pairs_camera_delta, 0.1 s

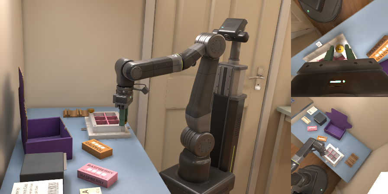R -92 100 1210, -7 96 27, -19 25 -95, 36. Base. Camera 487, 7 -96 -26

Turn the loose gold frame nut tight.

position x=+0 y=+0 z=+0 rotation rx=+0.3 ry=-4.7 rz=-1.3 grip=-36 | base forward=+0 left=+0 turn_left=+0.0
